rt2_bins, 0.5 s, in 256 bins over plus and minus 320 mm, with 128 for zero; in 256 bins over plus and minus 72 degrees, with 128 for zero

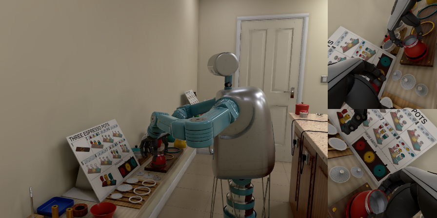R 435 83 90, 0 0 -100, 96 27 0, 48, tips 15 15 124, 24 78 126, 6 77 126. L 416 272 133, 0 0 -100, -82 57 0, 62, tips 15 -9 124, 24 -85 125, 6 -85 125. Base. Camera -18 1403 551, 30 -94 -16, -95 -31 0

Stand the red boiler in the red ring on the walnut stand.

0 129 128 121 129 128 125 169 128 126 128 128 129 128 128 129 128 128 128 128 128 128 128 91 128 128 128 128 128 128 128 128 128 128 128 128
